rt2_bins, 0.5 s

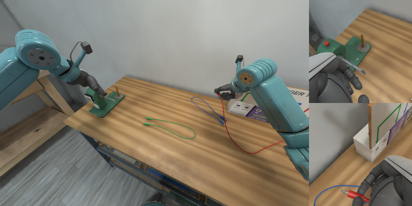R 589 -323 142, 59 41 -69, -2 -85 -53, 0, tips 18 35 106, 19 55 108, 7 45 63. L 504 200 202, -7 -58 -81, -75 -50 42, 5, tips 18 -33 107, 18 -62 108, 6 -43 74. Base. Head 0 43. Camera 169 0 473, 73 0 -68, 0 -100 0

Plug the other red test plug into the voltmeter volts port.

0 128 128 128 128 128 128 255 128 128 128 128 128 128 128 128 128 128 128 128 128 128 128 241 128 128 128 128 128 128 128 128 128 125 114 122 128 128
